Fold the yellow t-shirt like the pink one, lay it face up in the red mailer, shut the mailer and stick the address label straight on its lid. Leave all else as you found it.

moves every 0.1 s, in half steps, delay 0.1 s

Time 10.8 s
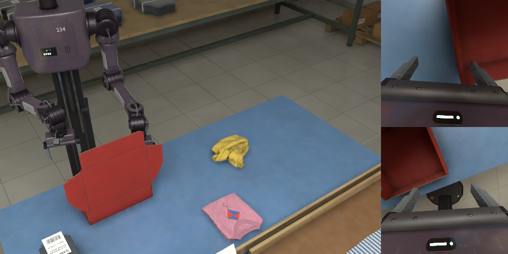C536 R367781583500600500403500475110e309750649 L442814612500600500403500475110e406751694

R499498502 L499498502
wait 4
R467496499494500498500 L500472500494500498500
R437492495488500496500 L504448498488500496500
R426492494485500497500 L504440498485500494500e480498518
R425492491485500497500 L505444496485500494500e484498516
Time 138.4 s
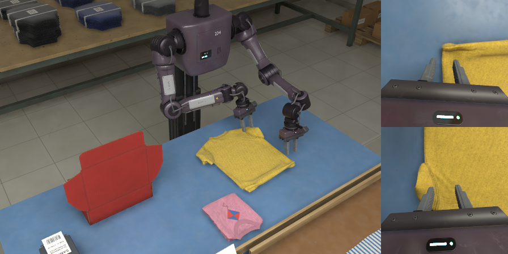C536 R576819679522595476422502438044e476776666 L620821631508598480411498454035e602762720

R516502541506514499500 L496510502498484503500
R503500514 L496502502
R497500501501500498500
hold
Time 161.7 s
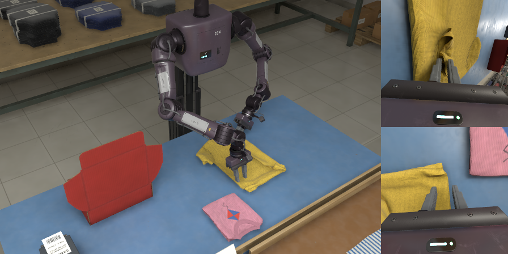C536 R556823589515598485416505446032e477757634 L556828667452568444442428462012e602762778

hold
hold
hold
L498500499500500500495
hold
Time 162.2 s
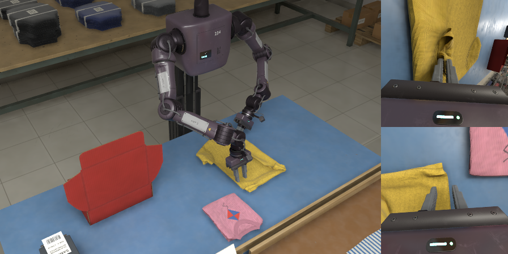C536 R556823589515598485416505446032e477757634 L556828667452568444442428462006e602761778

hold
hold
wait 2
L494488501504498491500
L491476499508498481500
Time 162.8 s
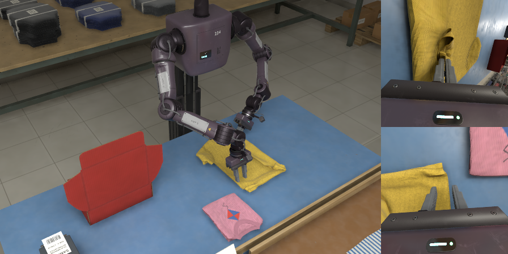C536 R556823589515598485416505446032e477757634 L556828666453569444441429462002e602762777

L488474497508498477500
L488478497508496477500
L488484497510496478500
L488490497510496478500
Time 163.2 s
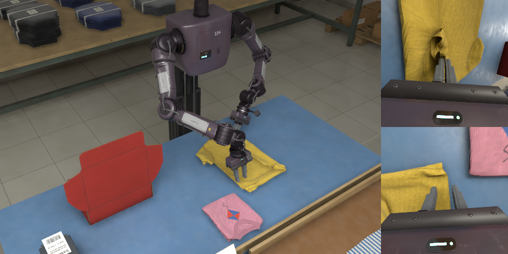C536 R556823589515598485416505446032e477757634 L554823666467579448431442456002e602763776

L486494496508496477500
L484500495508498477500
L483500494506498476500
L483500494505498477500
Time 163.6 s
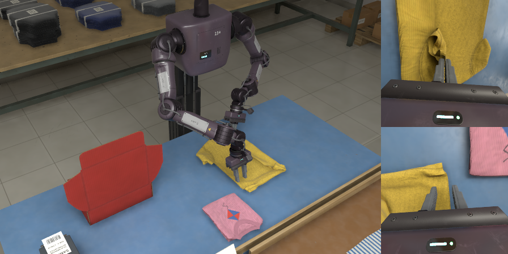C536 R556823589515598485416505446032e477757634 L551822664483587453424458451002e598767770

L483500494507498478500
L483502494507498478500
L481500492507498478500
L483500494508498477500
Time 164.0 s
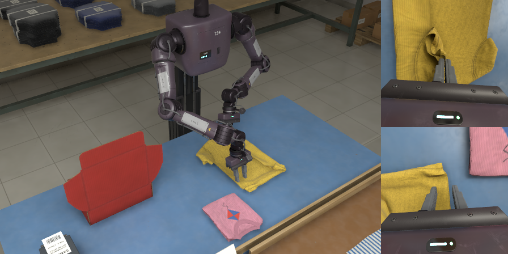C536 R556823589515598485416505446032e477757634 L547822662499591458419474448002e598769762

L482502495508498477500
L483506496508498477500
L483508496508500477500
L484510495510500478500
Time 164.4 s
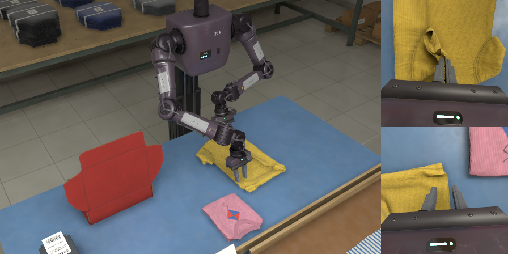C536 R556823589515598485416505446032e477757634 L544823661516592463416493446002e600770746

L484514495510500478500
L483518496510500478500
L486520496511500476500
L488518497510500478500
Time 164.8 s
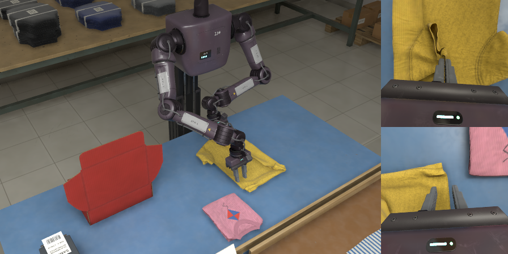C536 R556823589515598485416505446032e477757634 L540827659532590470417512446002e594771733

L491510499506500487500
hold
hold
hold
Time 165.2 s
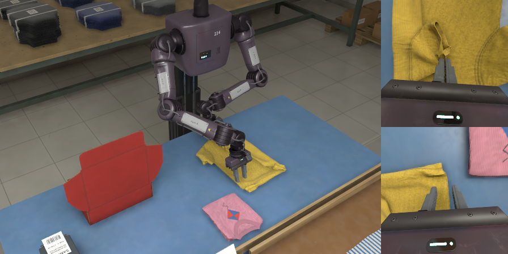C536 R556823589515598485416505446032e477757634 L539829659539588474418521447002e589771727

hold
hold
hold
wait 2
Re498484484
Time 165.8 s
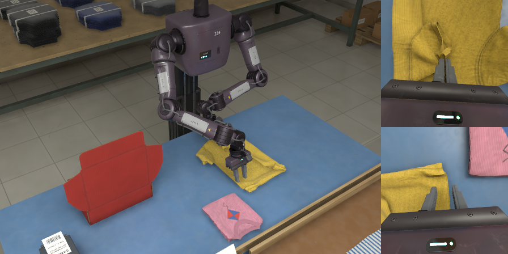C536 R556823589515598485416505446032e477757634 L539829659539588474418521447002e589771727

Re494472472
Re495470471
R501498503e497470475
Re499468476
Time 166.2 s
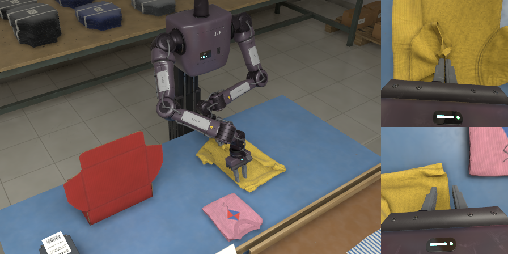C536 R556823589515598485416505446032e476752630 L539829659539588474418520447002e589772727

Re500470478
hold
hold
L501498503500500500510
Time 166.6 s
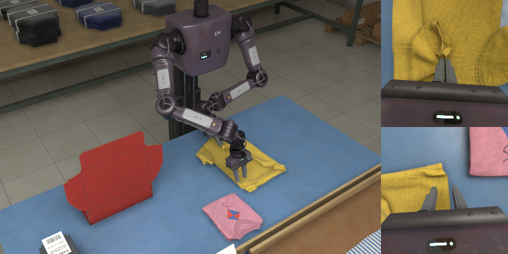C536 R556823589515598485416505446032e475747626 L539829659539588474418520447002e589771727

L501498503500500500507
hold
hold
L499500502498500499504
hold
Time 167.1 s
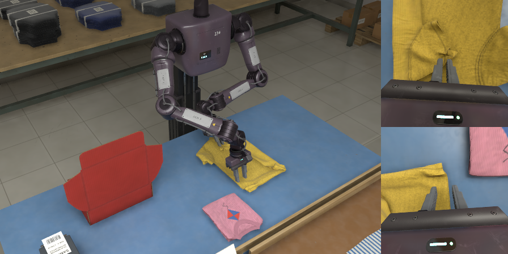C536 R556823589515598485416505446032e475747626 L539829659539588474418521447008e589771727

L500498500
hold
L501498503500500500508
hold
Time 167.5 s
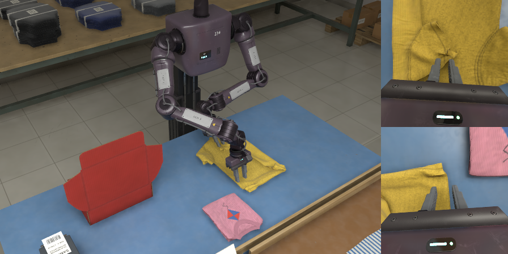C536 R556823589515598485416505446032e475747626 L539829658540588473418521447022e589771726

L499496502
L493484500498500506500
L488468497497500512500
L483458494495500516500
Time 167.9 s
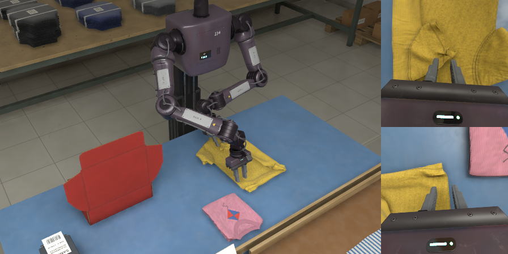C536 R556823589515598485416505446032e475747626 L538827658537589473417518446024e589772727

L475456491494500517505
L470468488495500516500
L467486481495500511510
R499498502 L464498479496500509500
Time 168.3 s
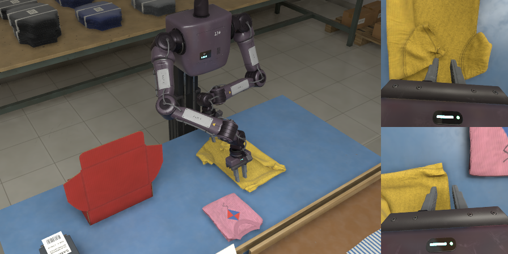C536 R556823589515598485416505446032e475747626 L532819655526592469416505446024e587773730

L461502475496500509515
L455502471496500509500
L451504468496500509505
L446508465496500509500
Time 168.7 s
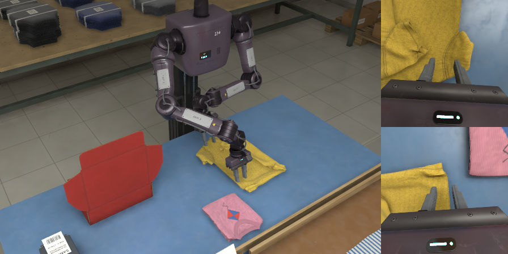C536 R556823589515598485416505446032e475747626 L522820649519592467416498446044e581774726

L443512463497500508500
L456508472497500505500
L480502490
hold
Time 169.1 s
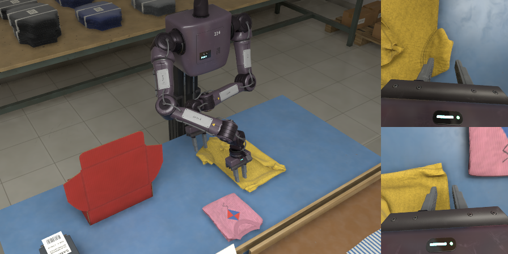C536 R555823589515598485416505446032e475747626 L512822641515593465416494446044e573773720

hold
hold
hold
R501508503 L499508497
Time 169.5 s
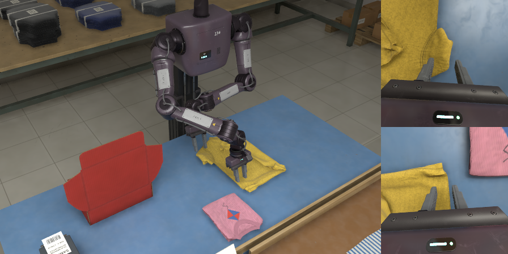C536 R556823589515598485416505446032e475747626 L512822642515592465416493446044e573773720

R504520505 L501518496
R505522508 L502520497
R503520507 L501518498
R501518506 L500516500
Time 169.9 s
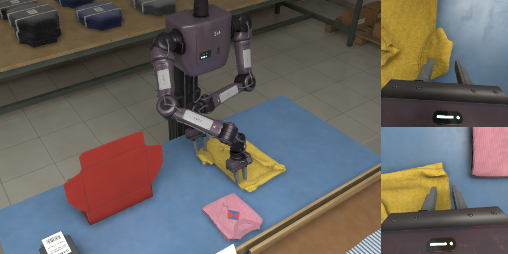C536 R556827590515598485416505446032e476748627 L512826640515592465416493446044e572773719

R501516503 L499516502
R501516503501500498500 L499514502
R501516503 L501514503
R499514502 L501514503
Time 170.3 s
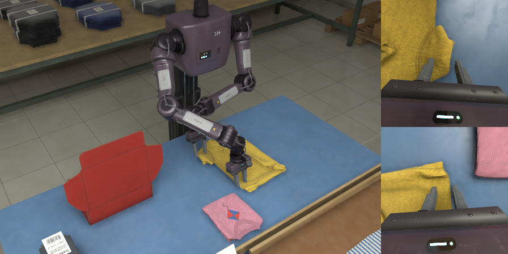C536 R557831590516598486416506446032e476749628 L512829640515592465416493446044e572772719

R499512502 L501514503
R501506503 L501508503
hold
hold
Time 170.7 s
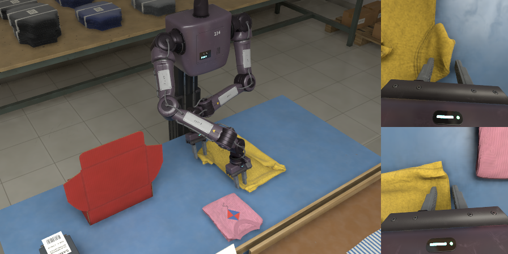C536 R556833590516598486416506446032e477750628 L512832640515592465416493446044e572772719

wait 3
L503500502
hold
hold
L501500503
hold
R501502503500500500496 L501500503499500502494
R502502504 L503500502
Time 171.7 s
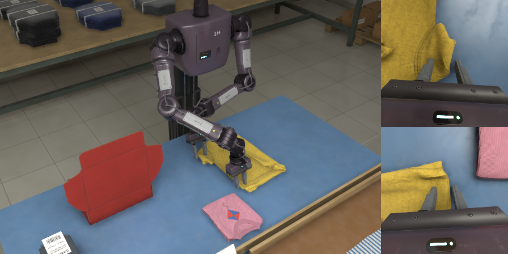C536 R556833590516598486416506446032e477750628 L512832640515592465416493446044e572772719

R504500505500500500491 L505500503500500500487
L506500506
R506500506500500500487 L506500506500500500481
L506498506
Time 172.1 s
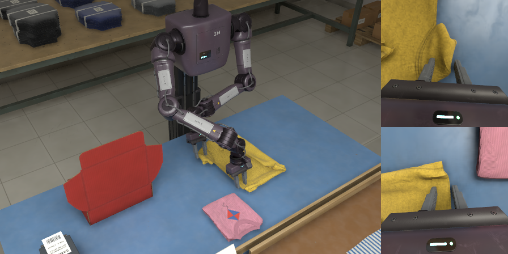C536 R557833590516598486416506446025e477750628 L513832641515592465416493446033e573773719

R501500506500500500495 L505498503500500500494
R501500506 L505500503
R501500506499500502496 L504498505500500500493
R503500507 L506498506
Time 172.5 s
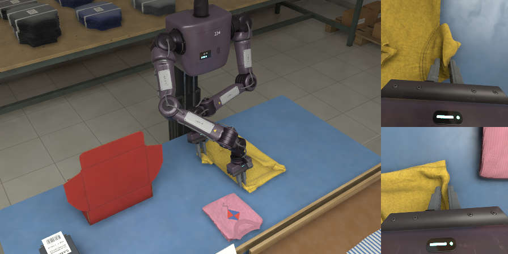C536 R558833591516598486416506446014e478750628 L514832641515593465416493446019e574773720

R504500505500500500497 L506500506500500500496
R504500505 L504500505
R502502504500500500495 L504498505500500500495
R502502504 L506498506
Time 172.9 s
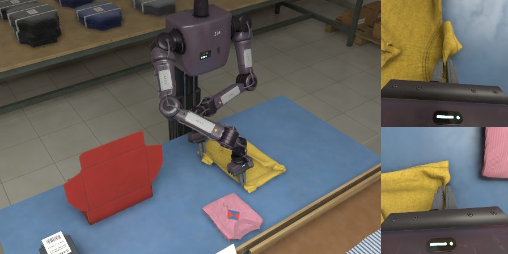C536 R559833591516598486416506446004e478750628 L515832642515593465416493446007e575773721

R501500506 L507500504
hold
hold
hold
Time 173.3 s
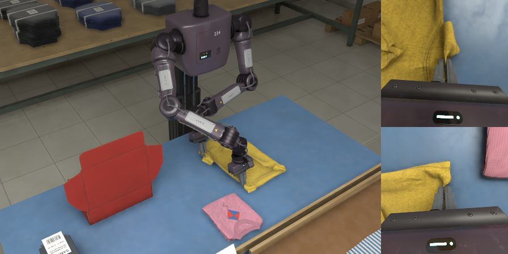C536 R559833591516598486416506446003e479750629 L516832642515593465416493446004e575773721

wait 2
R501500503e505518515
Re503532528
Re505534532
Re505532532
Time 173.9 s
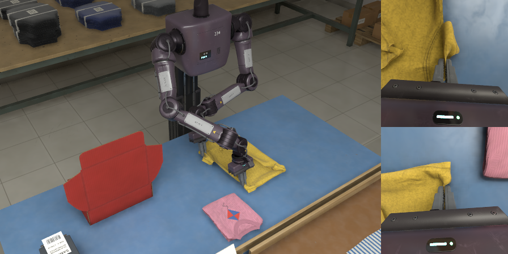C536 R559833591516598486416506446003e479754632 L516832642515593465416493446004e575773721

Re507532533
Re508530536 L501498503
Re509528537
Re509526537
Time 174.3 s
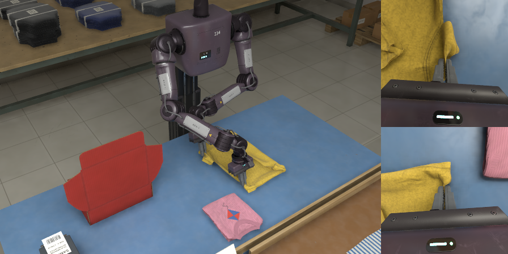C536 R559833591516598486416506446003e480761639 L516832642515593465416493446004e575773721

Re509526537
Re510524535
Re510520535
Re510518535
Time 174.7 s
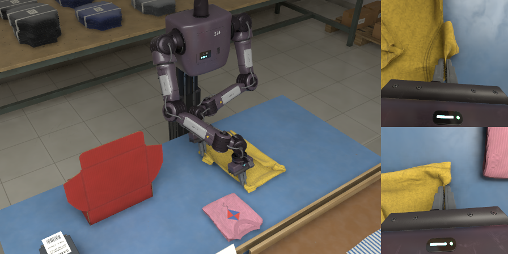C536 R559833591516598486416506446003e481767647 L516832643515593465416493446004e575773721

R501496503496500502500e509514527 L502492504499500502500
R505486508494500506500 L507478507497500505500
R508476510492500509500 L512468510495500508500
R512472508489500510500 L516466513495500508500
